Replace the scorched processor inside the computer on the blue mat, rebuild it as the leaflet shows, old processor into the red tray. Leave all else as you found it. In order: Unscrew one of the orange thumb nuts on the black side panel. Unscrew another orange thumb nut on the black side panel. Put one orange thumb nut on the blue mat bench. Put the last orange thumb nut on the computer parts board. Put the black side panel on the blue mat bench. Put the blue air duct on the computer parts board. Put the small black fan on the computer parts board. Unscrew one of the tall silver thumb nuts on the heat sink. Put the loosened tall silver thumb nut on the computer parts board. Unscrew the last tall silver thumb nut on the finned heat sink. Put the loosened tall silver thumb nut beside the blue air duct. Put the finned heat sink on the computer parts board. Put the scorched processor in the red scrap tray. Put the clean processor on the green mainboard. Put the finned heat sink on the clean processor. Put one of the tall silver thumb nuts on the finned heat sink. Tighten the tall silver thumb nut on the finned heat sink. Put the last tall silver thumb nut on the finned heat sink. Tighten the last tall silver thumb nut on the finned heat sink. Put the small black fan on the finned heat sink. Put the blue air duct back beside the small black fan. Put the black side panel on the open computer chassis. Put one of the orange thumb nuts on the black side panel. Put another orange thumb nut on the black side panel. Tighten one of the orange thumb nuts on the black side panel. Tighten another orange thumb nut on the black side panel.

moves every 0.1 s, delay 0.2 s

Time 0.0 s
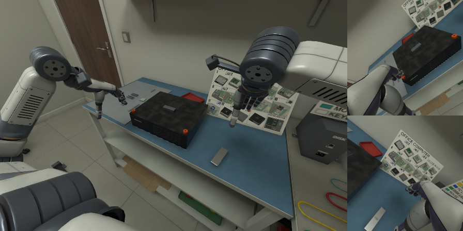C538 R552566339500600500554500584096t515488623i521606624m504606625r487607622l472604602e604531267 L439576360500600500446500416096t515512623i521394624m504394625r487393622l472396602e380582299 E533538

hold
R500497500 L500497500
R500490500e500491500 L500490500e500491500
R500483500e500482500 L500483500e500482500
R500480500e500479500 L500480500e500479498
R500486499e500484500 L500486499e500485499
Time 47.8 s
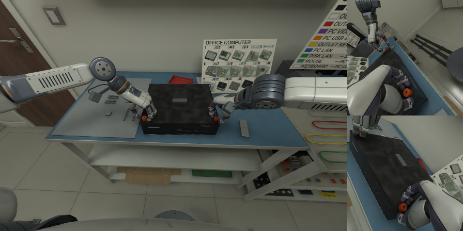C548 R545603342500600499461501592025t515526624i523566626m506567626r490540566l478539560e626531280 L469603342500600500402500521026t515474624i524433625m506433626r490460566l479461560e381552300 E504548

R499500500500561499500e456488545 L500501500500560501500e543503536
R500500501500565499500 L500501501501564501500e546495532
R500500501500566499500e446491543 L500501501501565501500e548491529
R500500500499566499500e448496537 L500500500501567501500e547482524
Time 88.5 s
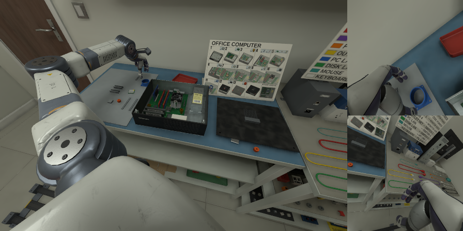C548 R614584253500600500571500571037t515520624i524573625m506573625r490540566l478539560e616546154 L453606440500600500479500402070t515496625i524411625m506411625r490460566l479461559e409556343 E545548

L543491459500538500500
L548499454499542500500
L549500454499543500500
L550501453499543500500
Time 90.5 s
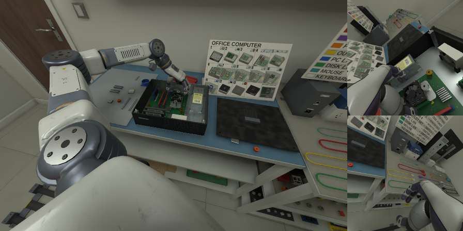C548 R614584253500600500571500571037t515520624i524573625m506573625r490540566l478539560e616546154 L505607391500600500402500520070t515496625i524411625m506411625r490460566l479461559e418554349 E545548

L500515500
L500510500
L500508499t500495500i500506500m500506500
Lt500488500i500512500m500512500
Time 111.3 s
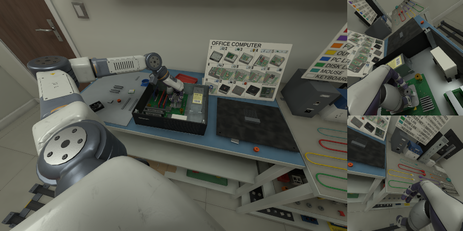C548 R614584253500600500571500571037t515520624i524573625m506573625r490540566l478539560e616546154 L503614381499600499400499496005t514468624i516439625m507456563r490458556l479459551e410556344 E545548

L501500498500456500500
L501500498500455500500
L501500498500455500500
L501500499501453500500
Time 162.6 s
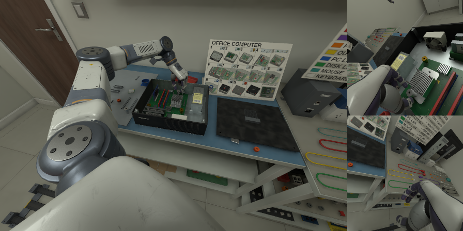C548 R614583253500600500571500571037t515520624i524573625m506573625r490540566l478539560e616546154 L507611401501600501426500567014t515474625i515433625m506457574r490460566l479461559e436555358 E545548

L500499500500567502500e563494505
Re499501500 L499501500500566502500e550489501
L500500500501564502500t500497500i499501500e537479499
L499503500501546502500t500494500i500504500
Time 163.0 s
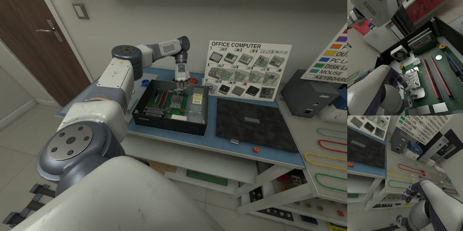C548 R614585253500600500571500571037t515520624i524573625m506573625r490540566l478539560e616546154 L507612401502600500506500600014t515474625i515433625m506457574r490460566l479461559e461556363 E545548

L499508500501523502500
L498510501500506501500t500494500i500504500
Lt500497500i500504500
Lt500500499i500502500
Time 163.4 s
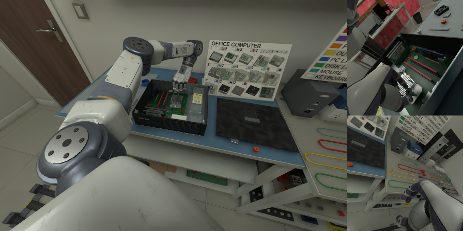C548 R614584253500600500571500571037t515520624i524573625m506573625r490540566l478539560e616545154 L507614401501600500555500583008t515469625i515437625m506457574r490460566l479461559e470551363 E545548

Lt501495498i501505498
Lt502489497i502510497m500500497r500500497l500499498
L500501501500493500500t502484495i502513495l501500497
L500501501501470500500i502513496m500500497r500500497l501499497e492502500
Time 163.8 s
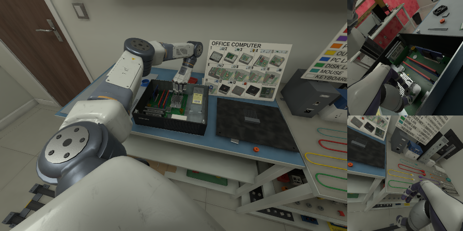C548 R614584253500600500571500571037t515520624i524573625m506573625r490540566l478539560e616545154 L507614401500600500556500583006t515468624i515438625m506457574r490460566l479461559e471551363 E545548

L499500500501448500500m500500497r500500497l501499498
L499500501500436500500m500500497r500500497l501499498e466504501
L499500500499434499500m500500497l500500498
L499500500500434499500m500500497r500500497l500500498e438498494
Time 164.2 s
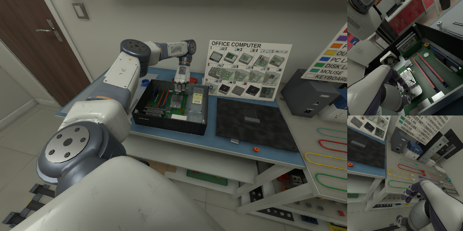C548 R614584253500600500571500571037t515520624i524573625m506573625r490540566l478539560e615545154 L507614401500600501513499599004t514467624i516439625m506456570r490460562l479460556e467552363 E545548

L499499500500434499500
L499500500500433499500t504486496m500500497r500499497l500499498
L499500500500434499500e433500478
L500500499501439499500m500500497l500499498
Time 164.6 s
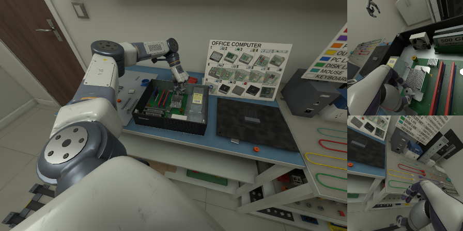C548 R614584253500600500571500571037t515520624i524573625m506573625r490540566l478539560e616545154 L507614401499600500431499572004t513467624i516438625m507456567r490460559l479460554e446552361 E545548

L500500499501445499500
L500500499501451499500m500499498r500499499
L500500499501456499500
L500500499501459499500
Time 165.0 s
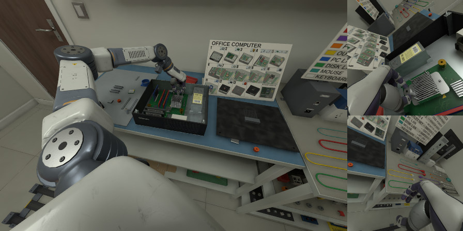C548 R614584253500600500571500571037t515520624i524573625m506573625r490540566l478539560e616545154 L507614401499600500400499501004t514467624i516438625m507456564r490459557l478459552e424552353 E545548

L501500498501459499500r499499499
L501500498500460500500
L501500499501460500500
L501500499501460500500t506487496r500499500
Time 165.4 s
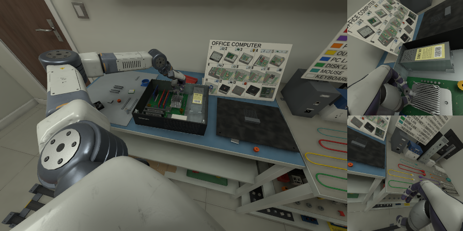C548 R614584253500600500571500571037t515520624i524573625m506573625r490540566l478539560e616545154 L507614401500600500415499447005t513466624i516438625m507455563r490458556l478459551e416554348 E545548

L501500499501456500500e514493508
L502500499501452500500
L502500499501447501500
L502500499500441501500e547487523
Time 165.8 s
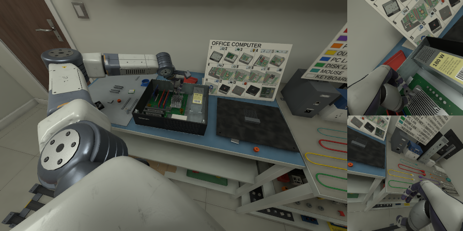C548 R614584253500600500571500571037t515520624i524573625m506573625r490540566l478539560e616545154 L507614401500600499458500409005t514466624i516438625m507455563r490457556l478459551e418553349 E545548

L502500500500436501500
L502499500501434501500e561487521
L502500500501434501500
L502499501500433501500
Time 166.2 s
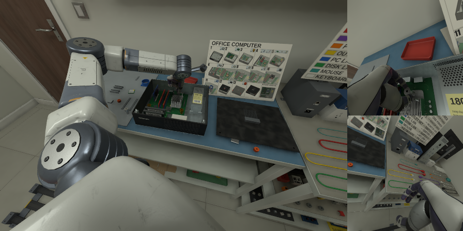C548 R614584253500600500571500571037t515520624i524573625m506573625r490540566l478539560e616545154 L507614401501600499536499407005t515467624i516438625m507455563r490457556l478459551e433549357 E545548

L502497501500445501500t502492498i501507498e546500508
L502492500500468501500t500499500i500501500
L501489501500501501500t500502500i500498500
L500491500500533500500t500504500i500496500
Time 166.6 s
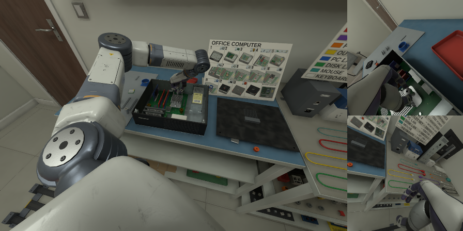C548 R614584253500600500571500571037t515520624i524573625m506573625r490540566l478539560e615545154 L507614401500600500592500461005t515467624i516438625m507455563r490457556l478459551e454548362 E545548

L499496500500556500500
L499500499500565500500t500505500m500500502r500501504l500501503e447502488
L500500500500567500500m500501506
L500500500500566500500r500503504l501503504
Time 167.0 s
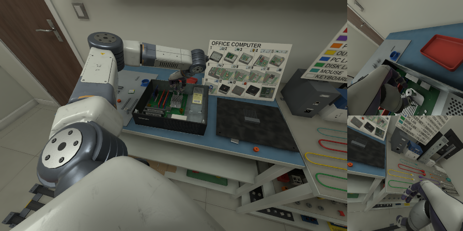C548 R614584253500600500571500571037t515520624i524573625m506573625r490540566l478539560e615545154 L507611401500600500565500424011t515471624i516434625m507455563r490457556l478459551e447546361 E545548

L500500499501565500500r500501505l501501504
L500499499501560499500i499500500m500500502r500501505l501501504
L500499500500556499500m500500502r500500504
L500499501500550499500l500500502
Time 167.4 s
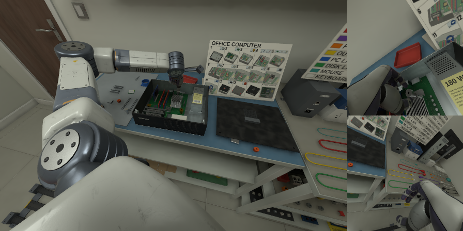C548 R614584253500600500571500571037t515520624i524573625m506573625r490540566l478539560e616545154 L507611401499600500483500401013t515473624i516433625m507456569r490460562l479461556e426550354 E545548

L500500501500546499500m500500502r500500501
L500500501500542499500m499500502r500500501l500500501
L500500501500541499500e501498500
Re501503501 L500500501500541499500m500500502
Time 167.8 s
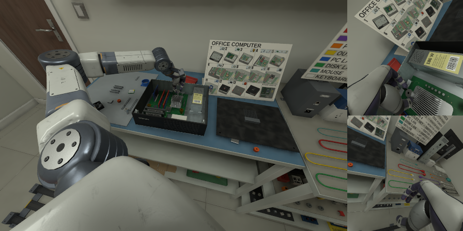C548 R614584253500600500571500571037t515520624i524573625m506573625r490540566l478539560e616545154 L507611401499600500426499433013t515473624i515433625m507457571r490460565l479461559e416554348 E545548

L500500501500541499500m500500502
L500500500500545500500m500500502
L500499500500549500500
L500500500500554500500
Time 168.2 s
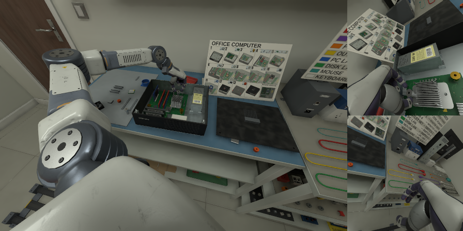C548 R614584253500600500571500571037t515520624i524573625m506573625r490540566l478539560e616546154 L507611401499600500402499483013t515473624i515433625m506457573r490460566l479461559e418553350 E545548

L501500500500560500500
L501501500500564500500
L501500500499567500500
L501501500499568501500e572499514
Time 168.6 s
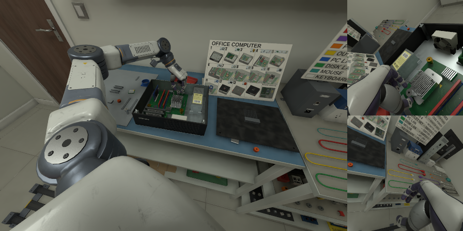C548 R614584253500600500571500571037t515520624i524573625m506573625r490540566l478539560e616546154 L507611401500600501416499554013t515473624i515433625m506457573r490460566l479461559e432553357 E545548

L501500499500567501500
L500499500501567502500
L499500499501566502500e544491501
L499502500500561502500t500496500i500505500e532484498
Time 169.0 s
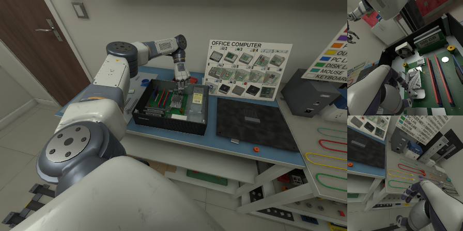C548 R614584253500600500571500571037t515520624i524573625m506573625r490540566l478539560e616546154 L507611401502600500491500600013t515473624i515433625m506457573r490460566l479461559e457553363 E545548

L499506501500539502500
L499510501t501496500i501506500
L499508501501503501500t501496500i501506500
L499504501t500501500i500501500
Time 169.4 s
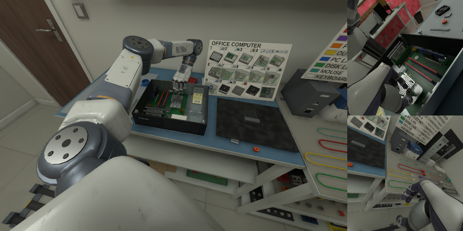C548 R614584253500600500571500571037t515520624i524573625m506573625r490540566l478539560e616546155 L507613401501600500555500583008t515470624i515437626m506457574r490460566l479461559e470550363 E545548

Lt500496499i501506498r500500499
Lt501490497i502512496m500500497r500500497l500500498
Lt501486496i502515495l501500497
Lm500500497r500500497
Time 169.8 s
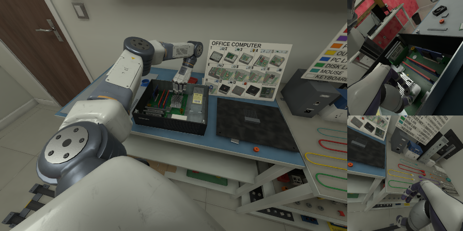C548 R614584253500600500571500571037t515520624i524573625m506573625r490540566l478539560e616546155 L507614401500600500556500583007t515469624i516438626m506457574r490460566l479461559e470551363 E545548

L500500500500494500500t501487496i502515495m500500497r500500497l501499497
L500500500500472500500m500500497r500500497
L500500501500450500500t501489497i502512496m500500497r500500497l500500498e484505501
L500500501499437500500t501494499i501508498m500500497r500500497l500500498
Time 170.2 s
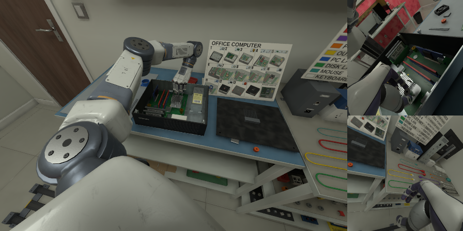C548 R614584253500600500571500571037t515520624i524573625m506573625r490540566l478539560e616546154 L507614401500600500551500586005t515468624i515440625m506457570r490460562l479460556e470551363 E545548

L500500501500435500500i501507498m500500497l500500498
L500500500500434499500t502493498i501509497m500500497r500499498l500499498e439500495
L500500501500433499500t503491498i502510497m500500497r500499498
L500500500500433499500t503489497i502511496m500499498l500499499e430495483
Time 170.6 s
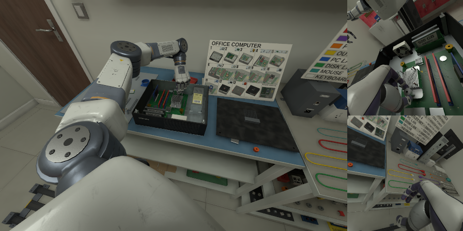C548 R614584253500600500571500571037t515520624i524573625m506573625r490540566l478539560e616546154 L507614401499600500471499596006t514468624i515439626m506456566r490460559l479460553e460553363 E545548

L499500500500434499500t503488496i502512496m500499498r500499499l500499499
L499500499501439499500t503487496i502514495l500499499
L500499500501446499500r499499499
L500499499501451499500r499499499
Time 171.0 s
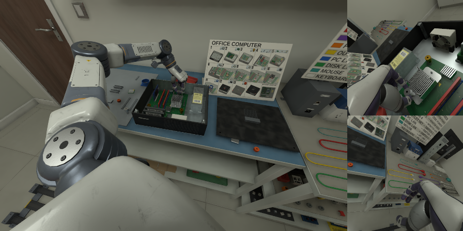C548 R614584253500600500571500571037t515520624i524573625m506573625r490540566l478539560e616546154 L507614401499600499407499537006t514468624i516440625m506455563r490459557l478459552e434551358 E545548

L500499499501456499500
L500500499501458499500
L501500499500460500500
L501500499500460500500
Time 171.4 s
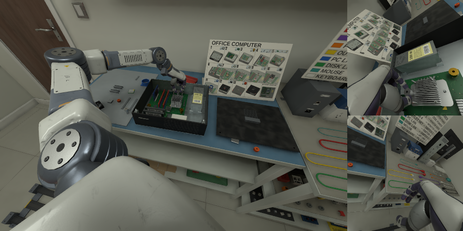C548 R614584253500600500571500571037t515520624i524573625m506573625r490540566l478539560e616546154 L507614401499600499404499473006t514468624i516440625m506455563r490458556l478458551e419553350 E545548

L501500499501460500500
L501499499501459500500
L501499499501456501500e513492508
L501500499500452501500
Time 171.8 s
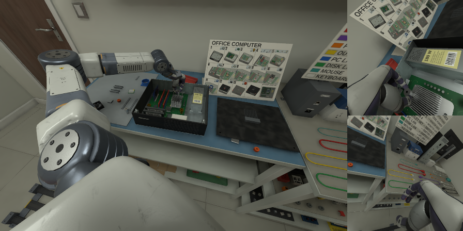C548 R614584253500600500571500571037t515520624i524573625m506573625r490540566l478539560e616546154 L507614401500600499431500427005t514468624i516440625m506455563r490458556l478458551e416554348 E545548

L501499499500448501500
L501500499500442501500t505487496r500499499e545487522
L501500499501437502500
L501499500501434502500e563488522
